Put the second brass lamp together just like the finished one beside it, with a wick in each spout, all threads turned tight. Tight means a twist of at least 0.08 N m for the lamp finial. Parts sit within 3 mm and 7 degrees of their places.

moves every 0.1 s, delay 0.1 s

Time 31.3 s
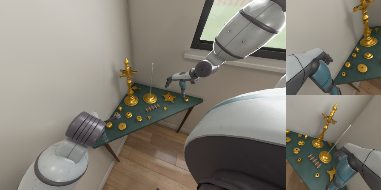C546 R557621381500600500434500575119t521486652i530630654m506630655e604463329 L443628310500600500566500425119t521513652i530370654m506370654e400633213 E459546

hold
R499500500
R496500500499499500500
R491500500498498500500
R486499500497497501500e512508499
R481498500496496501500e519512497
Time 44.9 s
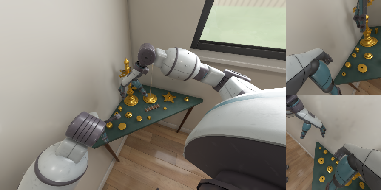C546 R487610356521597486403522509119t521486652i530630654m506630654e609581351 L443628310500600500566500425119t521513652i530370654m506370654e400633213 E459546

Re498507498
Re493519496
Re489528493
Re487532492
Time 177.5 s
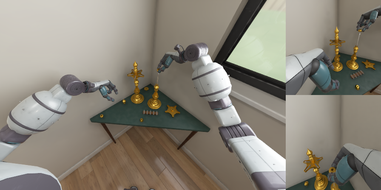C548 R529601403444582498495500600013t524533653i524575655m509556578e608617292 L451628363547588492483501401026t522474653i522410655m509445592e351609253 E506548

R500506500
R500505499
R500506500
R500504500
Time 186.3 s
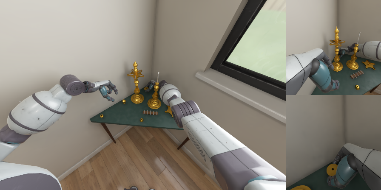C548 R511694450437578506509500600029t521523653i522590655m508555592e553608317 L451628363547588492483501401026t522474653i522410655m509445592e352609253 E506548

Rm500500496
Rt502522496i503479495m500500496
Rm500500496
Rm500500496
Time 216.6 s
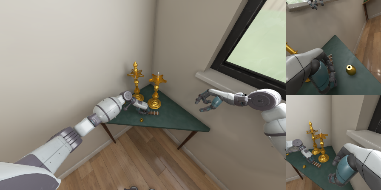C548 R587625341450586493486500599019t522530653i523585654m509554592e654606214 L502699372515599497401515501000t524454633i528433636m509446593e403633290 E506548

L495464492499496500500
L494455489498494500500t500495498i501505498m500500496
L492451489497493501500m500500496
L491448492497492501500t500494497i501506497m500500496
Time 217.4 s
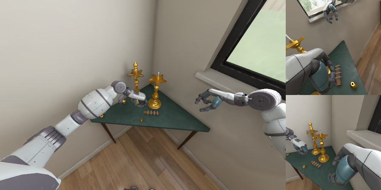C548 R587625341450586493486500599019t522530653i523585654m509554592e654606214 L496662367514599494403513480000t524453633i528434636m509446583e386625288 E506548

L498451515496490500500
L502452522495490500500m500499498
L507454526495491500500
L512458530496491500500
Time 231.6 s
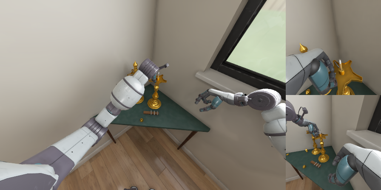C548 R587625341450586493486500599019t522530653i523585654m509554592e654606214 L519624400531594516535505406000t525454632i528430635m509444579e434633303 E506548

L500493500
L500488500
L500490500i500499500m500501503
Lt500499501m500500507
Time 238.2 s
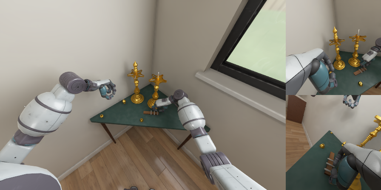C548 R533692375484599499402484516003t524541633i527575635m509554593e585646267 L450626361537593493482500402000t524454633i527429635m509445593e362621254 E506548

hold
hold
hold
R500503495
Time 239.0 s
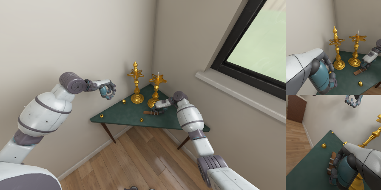C548 R533694372485599499402485515003t524541633i527575635m509554593e583648264 L450626361537593493482500402000t524454633i527429635m509445593e362622254 E506548

R500508498
R500505500
hold
hold
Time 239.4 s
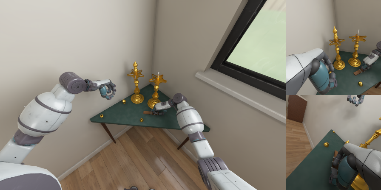C548 R533698371485599499402485516003t524541633i527575635m509554593e583648262 L450626361537593493482500402000t524454633i527429635m509445593e362621254 E506548

hold
R500501500
R500503500
R500504500
R500504500
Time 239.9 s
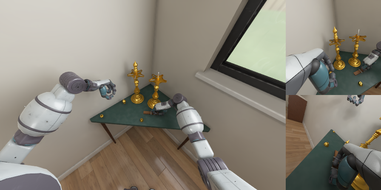C548 R532699371485599499402485516003t524541633i527575635m509554593e583648262 L450626361537593493482500402000t524454633i527429635m509445593e362621254 E506548

R500500500
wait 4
Rt500500501
hold
R501502500
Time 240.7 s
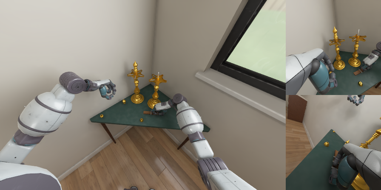C548 R533699371485599499402485516003t524542633i527575635m509554593e583648262 L450626361537593493482500402000t524454633i527429635m509445593e362622254 E506548

R501503499t500501500i500499500
Rt500504500i501495500
Ri500495500
Ri500495500
Rt500502501i500495500
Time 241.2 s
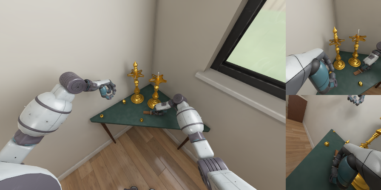C548 R533699371485599499402485516000t524546632i527572635m509554593e583648262 L450626361537593493482500402000t524454633i527429635m509445593e362622254 E506548

Rt500502501i501495500
Rt500502501
Rt500499500i500499499
Rt500501499i500497498m500500498
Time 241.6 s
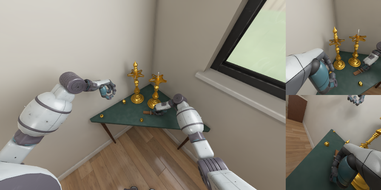C548 R533699371485599499402485516000t524548633i528567636m509554593e583648262 L450626361537593493482500402000t524454633i527429635m509445593e362622254 E506548

Rt501504498i501495497m500499496
Rt501505498i501494497
R501497499500501500500t501506498i501494497m500500496
R502491498m500500496
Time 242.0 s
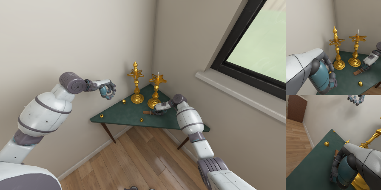C548 R533699370485599499402485516000t524547632i528567635m509554590e583648262 L450626361537593493482500402000t524454633i527429635m509445593e362622254 E506548

R503479496499503500500m500500496
R504468493499505500500m500500496
R507458491499507500500
R509451491499509499500m500500496
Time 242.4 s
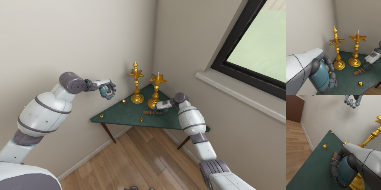C548 R534691369485599499403486520000t524548633i527567636m509554585e586649259 L450626361537593493482500402000t524454633i527429635m509445593e362621254 E506548

R511447493498510499500e508500493
R511448494498511500500m500500496
R512448498498511500500
R512447502498511500500
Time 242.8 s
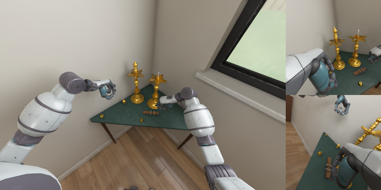C548 R538669365486599500407487535000t524548633i527567636m509554581e590649255 L450626361537593493482500402000t524454633i527429635m509445593e362622254 E506548

R512447506497511500500m500502499
R512449509497511500500e503491520
R512449515498511500500e500489526
R509451519498510500500e500486531
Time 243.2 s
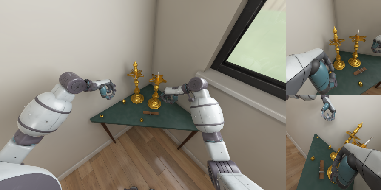C548 R544645368487599499414489550000t524548633i527567636m509556579e593646261 L450626361537593493482500402000t524454633i527429635m509445593e362621254 E506548

R507452524498510500500e500482536
R504455529497509500500e498479540
R499460535497508500500e494476543
R494467541498508499500e490475543
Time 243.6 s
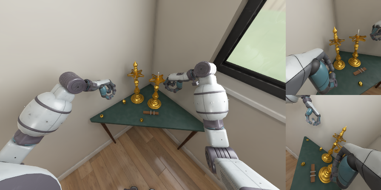C548 R547627376486599498422490562000t524548633i527567636m509556579e592638276 L450626361537593493482500402000t524454633i527429635m509445593e362621254 E506548

R487476545498507499500e485475540
R481486547498506500500e481477537
R476499545499506500500e489479528
R476510539500505500500e497484519
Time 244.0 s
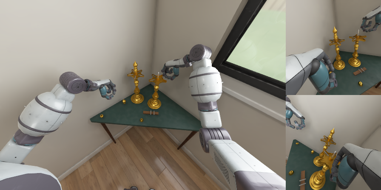C548 R542614397486599495430494571000t524548633i527567636m509556579e586627294 L450626362537593493482500402000t524454633i527429635m509445593e362621254 E506548

R483513526501504500500e497492510
R490514513501503500500
R495510504
hold
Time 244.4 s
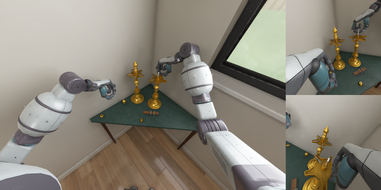C548 R534618408486599494434496575000t524548633i527567636m509556579e584622300 L450626361537593493482500402000t524454633i527429635m509445593e362621254 E506548

hold
hold
R500501501
hold
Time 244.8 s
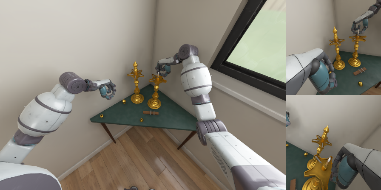C548 R534619409486599495434495575000t524548633i527567636m509556579e584623300 L450626361537593493482500402000t524454633i527429635m509445593e362621254 E506548

R500500500
hold
R500501500
R499505500
R497509500
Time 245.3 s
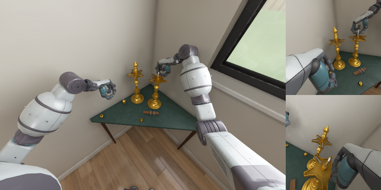C548 R534619409486599495434495575000t524548633i527567636m509556579e584623300 L450626361537593493482500402000t524454633i527429635m509445593e362622254 E506548

R497510499
R499506500
R501503501
R502501501t501504498i501495497
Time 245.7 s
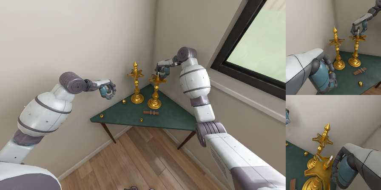C548 R533623409486599495434495575000t524548633i527567636m509556579e583624298 L450626361537593493482500402000t524454633i527429635m509445593e362622254 E506548

Rt500501499i500498499
Rt500499500i500501500
hold
Rt500499500i500502500
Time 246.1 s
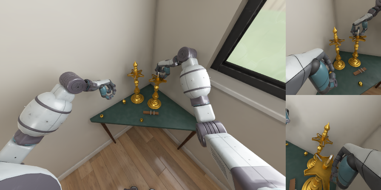C548 R533623409486599495434495575000t524547633i527567636m509556579e583624298 L450626361537593493482500402000t524454633i527429635m509445593e362621254 E506548

Rt500498500
Ri499503500m500499503
Rt500499500m500498508
R500499501i500502500m500498509
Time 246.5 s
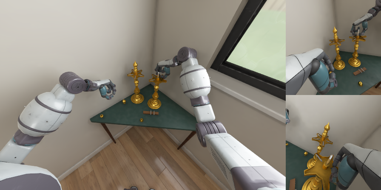C548 R533623409486599495434495575000t524545633i527570636m509555581e583624298 L450626361537593493482500402000t524454633i527429635m509445593e362621254 E506548

R500493501m500499509
R500488500m500500506
R500491500
Rm500501502
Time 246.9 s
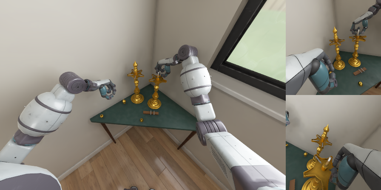C548 R533620409486599495434495575000t524545633i527571636m509554591e584623300 L450626361537593493482500402000t524454633i527429635m509445593e362622254 E506548

hold
hold
R500489500
R500479500t500498501i499502500
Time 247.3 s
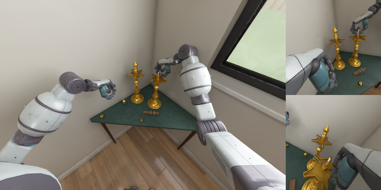C548 R533619409486599495434495575000t524545633i527571636m509555592e584623300 L450626361537593493482500402000t524454633i527429635m509445593e362621254 E506548

R495471494501500500500t500496501i499504500
R489472486501501500500
R484480480501502500500t500498500e501503497
R482491477501502500500e511504492
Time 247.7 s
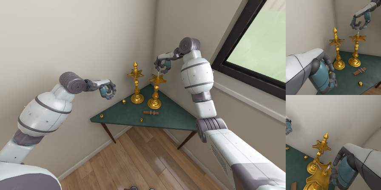C548 R530608405486599497435494576003t524542634i526575636m509555592e584620302 L450626361537593493482500402000t524454633i527429635m509445593e362622254 E506548

R480502474501503500500e511510486
R479509470501503500500e502518481
R476520466502503500500
R475528464502502500500
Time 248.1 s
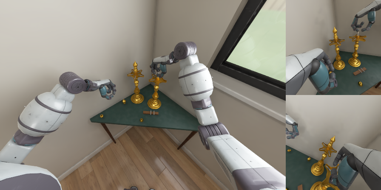C548 R521610393487599499439492578003t524542633i526575636m509555592e586625296 L450626361537593493482500402000t524454633i527429635m509445593e362621254 E506548

R479534467502501500500
R484536472501499500500
R489535479501497500500
R492533484501496500500
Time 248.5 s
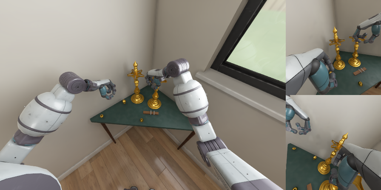C548 R513624380487599502439490579003t524542633i526575636m509555592e585637282 L450626361537593493482500402000t524454633i527429635m509445593e362621254 E506548

R495535487501495500500
R497537488501493500500
R500540489501491500500
R502542491501489500500e507508478
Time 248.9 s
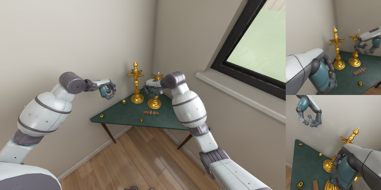C548 R511640374487599503432489573003t524542633i526575636m509555592e587643272 L450626361537593493482500402000t524454633i527429635m509445593e362621254 E506548

R505543494501487500500
R507543496501486500500
R509545499501485501500
R512547501502483501500
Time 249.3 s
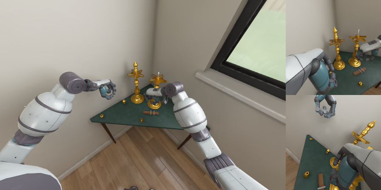C548 R513658372487599502419488557003t524542633i526575636m509555592e592645265 L450626362537593493482500402000t524454633i527429635m509445593e362622254 E506548

R515547504502482500500e507497502
R516546506501481500500
R517544508500482501500
R518541509501483501500
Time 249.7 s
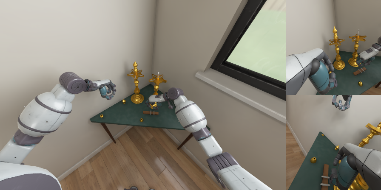C548 R520679373486599500407486533003t524542633i526575636m509555592e595643265 L450626361537593493482500402000t524454633i527429635m509445593e362621254 E506548

R514534507501487500500
R508524504500492500500
R503512502500496500500
R501504500
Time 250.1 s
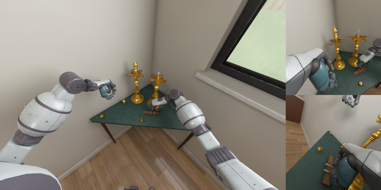C548 R525692376484599499403485517003t524542633i526575636m509555592e594640270 L450626361537593493482500402000t524454633i527429635m509445593e362621254 E506548

hold
hold
hold
R500504495
R500508491
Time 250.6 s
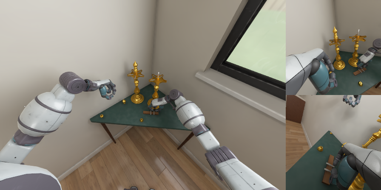C548 R525692376485599499402485516003t524542633i526575636m509555592e594640271 L450626361537593493482500402000t524454633i527429635m509445593e362621254 E506548

R500513489
R500514491
R500514494
R500511498
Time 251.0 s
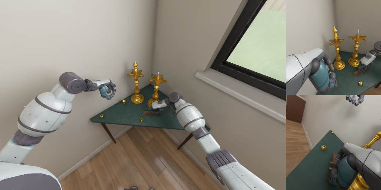C548 R525696372485599499402485516003t524542633i526575636m509555592e594642267 L450626361537593493482500402000t524454633i527429635m509445593e362622254 E506548

hold
Rt500499501
R499503499t500501501i501498500
Rt500504501i501495500
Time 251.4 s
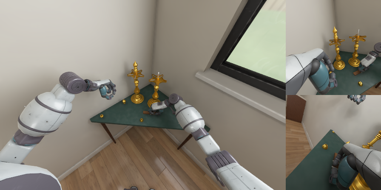C548 R525699371485599499402485516002t524543632i526575636m509555592e594643267 L450626361537593493482500402000t524454633i527429635m509445593e362622254 E506548

Ri501495500
Ri500495500
Rt500502501i500495500
Ri500495500
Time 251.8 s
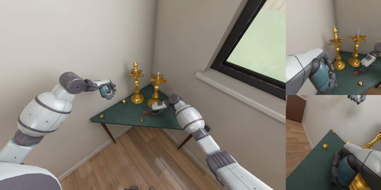C548 R525699371485599499402485516000t524547632i527569636m509555592e594643267 L450626361537593493482500402000t524454633i527429635m509445593e362622254 E506548

R500501500t500498501i500499499
R501498499500501500500t501500500i500498498
R503492497500503500500t501503498i501496497m500500496
R507479494499506500500t501505497i501494497
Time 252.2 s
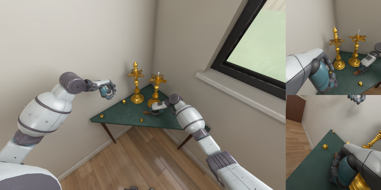C548 R525698370485599499403486517000t524547633i528567635m509555592e595643266 L450626361537593493482500402000t524454633i527429635m509445593e362621254 E506548

R512467491498508500500m500500496
R515458489497511500500t500506497i501494497m500500496
R517452489496514501500m500500496
R517448490495516501500m500500496e518497484
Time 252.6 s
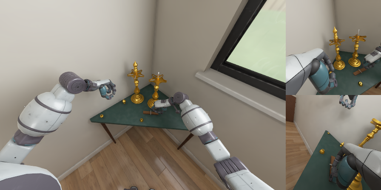C548 R530683367485599498406487532000t525547632i528567635m509555587e601642260 L450626361537593493482500402000t524454633i527429635m509445593e362621254 E506548

R517449492495517501500m500500496e515497487
R516449495495517501500e513496492
R515451497495518502500m500500496
R512454501495518502500
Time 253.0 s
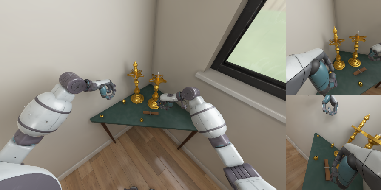C548 R538661364483598495417488555000t524547632i528567635m509555582e609641254 L450626361537593493482500402000t524454633i527429635m509445593e362622254 E506548

R510458503495518502500
R508461506496518502500m500501498
R506464508497519502500
R504468509497519502500
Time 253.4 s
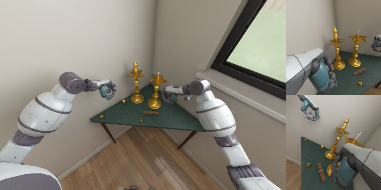C548 R542642365478598495436490577000t524547632i528567635m509555579e611639255 L450626361537593493482500402000t524454633i527429635m509445593e362622254 E506548

R503471511498519502500e490502510
R502474512498518502500e487502512
R501476513498518502500
R500478514498519502500
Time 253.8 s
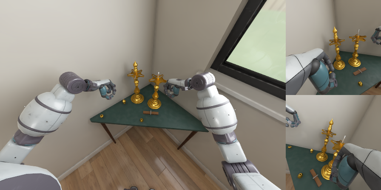C548 R543630370474596497461492592000t524547632i528567635m509556578e607640259 L450626361537593493482500402000t524454633i527429635m509445593e362622254 E506548

R498481515499519502500
R497482517499519501500
R497484517499519501500
R496487518500518501500
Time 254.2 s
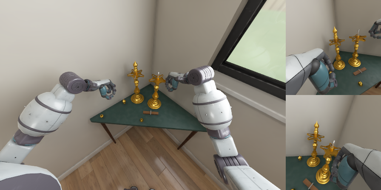C548 R542621378471596503489493599000t524547632i528567635m509556578e601640266 L450626361537593493482500402000t524454633i527429635m509445593e362622254 E506548

R495489519500518501500
R495491521500519501500
R494493522500519501500
R493496523500519501500
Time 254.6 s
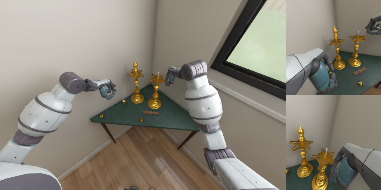C548 R540617386470595511517494598000t524547632i528567635m509556578e592640273 L450626361537593493482500402000t524454633i527429635m509445593e362621254 E506548

R492498524500519501500
R492503522500518501500e485496515
R492507520501516501500e496493512
R496509514501512500500e498497506
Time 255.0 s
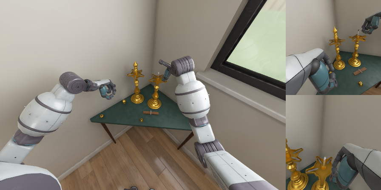C548 R537616396471594519544496590000t524547632i528567635m509556578e582639281 L450626361537593493482500402000t524454633i527429635m509445593e363621254 E506548

R498508507501508500500e495501501
R498506502
R499502501
R500501500500500500500
